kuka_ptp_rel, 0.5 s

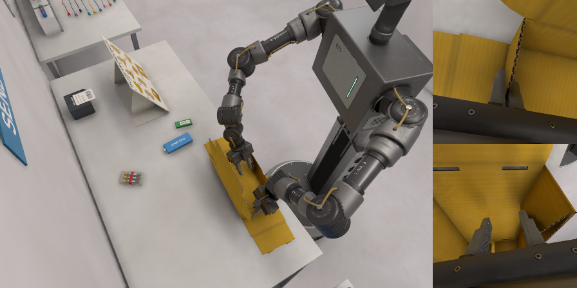R joints 67 4 -98 68 -54 4 37, 472 63 50, -18 43 -88, -91 -41 -1, 45. L joints 70 34 -116 104 -48 -49 -20, 489 254 25, 42 7 -91, 17 -99 0, 2. Torso joints 901. Base. Camera 765 678 1289, -14 -53 -84, -97 25 0

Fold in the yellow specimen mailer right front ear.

R: PTP_REL {A1 6.03, A2 10.10, A3 -13.44, A4 15.01, A5 20.00, A6 -17.44, A7 -35.73}
R: GRIP(0.1)
L: PTP_REL {A1 0.07, A2 0.13, A3 0.00, A4 0.16, A5 0.00, A6 -0.01, A7 -0.01}
L: GRIP(0.0)
